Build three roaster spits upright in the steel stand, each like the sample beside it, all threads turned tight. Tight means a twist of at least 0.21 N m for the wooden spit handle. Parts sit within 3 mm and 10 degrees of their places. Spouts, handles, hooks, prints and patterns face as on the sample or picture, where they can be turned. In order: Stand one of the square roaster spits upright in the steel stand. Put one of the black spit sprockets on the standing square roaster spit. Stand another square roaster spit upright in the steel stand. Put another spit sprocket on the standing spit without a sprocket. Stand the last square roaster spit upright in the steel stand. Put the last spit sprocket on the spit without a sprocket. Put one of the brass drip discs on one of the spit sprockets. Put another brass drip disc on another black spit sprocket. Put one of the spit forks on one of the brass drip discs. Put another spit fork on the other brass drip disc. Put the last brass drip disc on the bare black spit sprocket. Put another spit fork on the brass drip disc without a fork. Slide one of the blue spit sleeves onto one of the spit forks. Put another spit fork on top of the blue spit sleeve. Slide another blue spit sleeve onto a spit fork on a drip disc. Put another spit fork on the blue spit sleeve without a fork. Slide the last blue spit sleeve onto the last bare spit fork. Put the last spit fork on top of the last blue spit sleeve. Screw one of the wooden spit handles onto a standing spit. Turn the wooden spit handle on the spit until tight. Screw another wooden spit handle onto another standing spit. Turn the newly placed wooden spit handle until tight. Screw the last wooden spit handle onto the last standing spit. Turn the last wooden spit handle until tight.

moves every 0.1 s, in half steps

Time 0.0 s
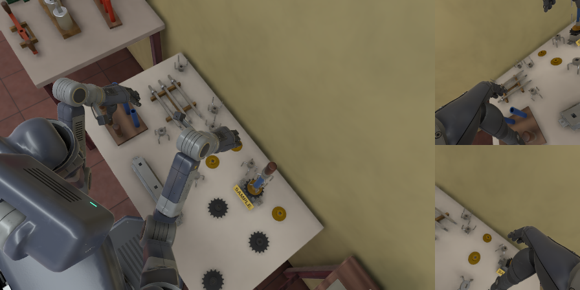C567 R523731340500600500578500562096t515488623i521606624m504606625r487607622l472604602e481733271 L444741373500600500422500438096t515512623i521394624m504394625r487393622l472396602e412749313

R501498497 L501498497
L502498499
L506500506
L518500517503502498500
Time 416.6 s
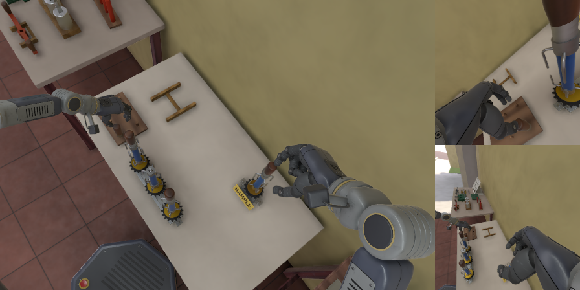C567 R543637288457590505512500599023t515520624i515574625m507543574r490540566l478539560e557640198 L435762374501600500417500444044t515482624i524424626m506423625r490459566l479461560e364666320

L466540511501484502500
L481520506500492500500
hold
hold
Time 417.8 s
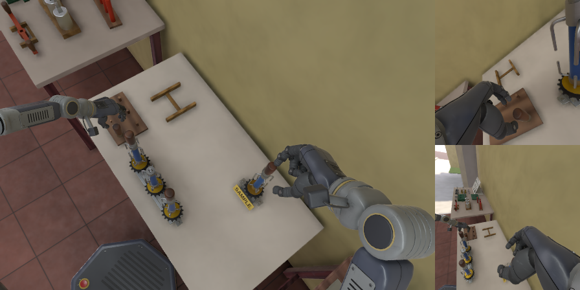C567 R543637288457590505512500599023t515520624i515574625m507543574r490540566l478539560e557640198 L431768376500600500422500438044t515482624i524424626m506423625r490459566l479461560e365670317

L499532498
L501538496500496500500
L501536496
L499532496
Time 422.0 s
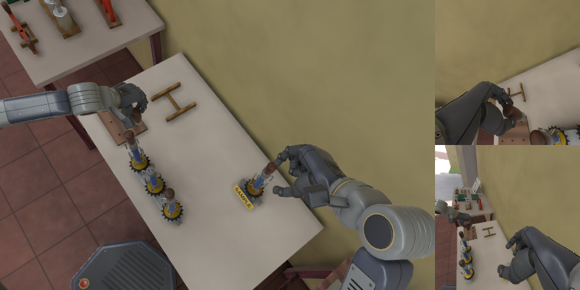C567 R544637288457590505512500599023t515520624i515574625m507543574r490540566l478539560e557640198 L461713358500600500441500419022t515473624i524436626m506436625r490458556l478458551e366666321

L568466424500484500500e572520523
L563480413500484500500e579524517
L554492405500486500500e578528507
L535498403500486500500e566530496
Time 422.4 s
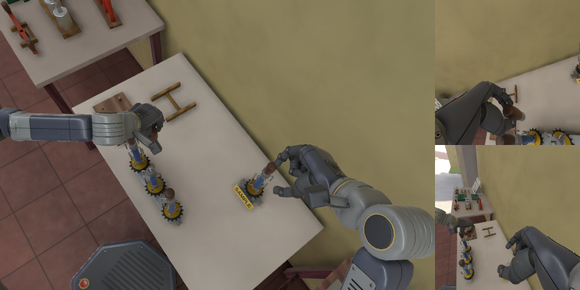C567 R544637287457590505512500599023t515520624i515574625m507543574r490540566l478539560e557640198 L475710338500600500451500413022t515473624i524436626m506436625r490458556l478458551e382671325

L506500406500484500500e543528484
L481500420500486500500e519524479
L469500443500490500500e498518482
L469500468
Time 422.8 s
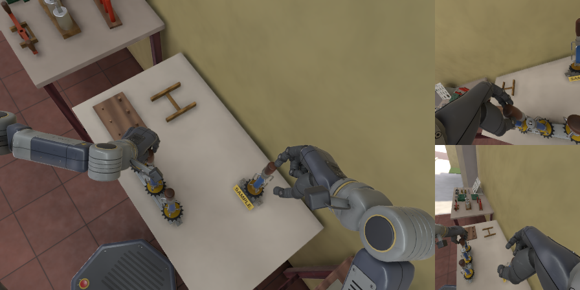C567 R544637287457590505512500599024t515520624i515574625m507543574r490540566l478539560e557640198 L472710324501600501459501409022t515473624i524436626m506436625r490458556l478458551e387676321

L481500487498498501500
hold
hold
hold
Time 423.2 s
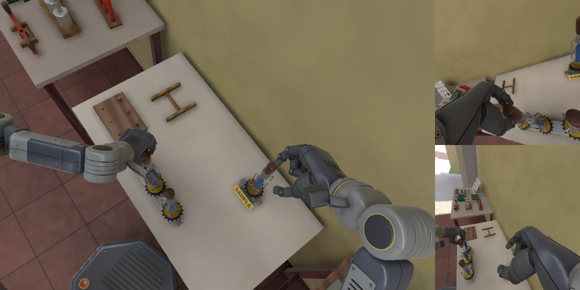C567 R544637288457590505512500599023t515520624i515574625m507543574r490540566l478539560e557640198 L470710322500600500460500408022t515473624i524436626m506436625r490458556l478458551e386677320

hold
hold
L495498497
hold
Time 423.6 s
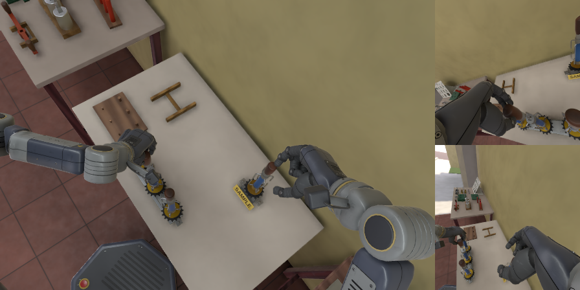C567 R544637287457590505512500599024t515520624i515574625m507543574r490540566l478539560e557640198 L470710322500600500460500408022t515473624i524436626m506436625r490458556l478458551e386677320

L496500499
hold
hold
L504508492
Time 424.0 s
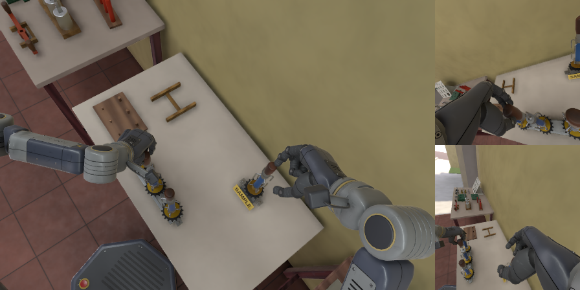C567 R544637287457590505512500599023t515520624i515574625m507543574r490540566l478539560e557640198 L470710322500600500460500408022t515473624i524436626m506436625r490458556l478458551e385677320

L508516487
L507518489
L503516495
L499516496
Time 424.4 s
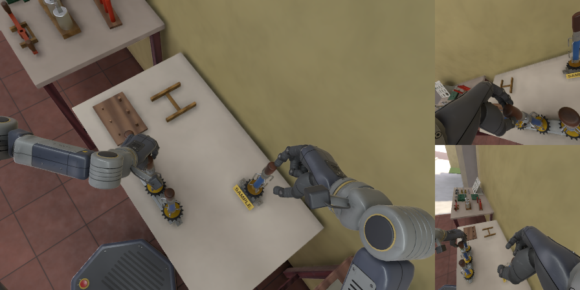C567 R544637287457590505512500599024t515520624i515574625m507543574r490540566l478539560e557640198 L472714320500600500460500408022t515473624i524436626m506436625r490458556l478458551e387678319

L497514499
L497512499
L497512499
L497512499
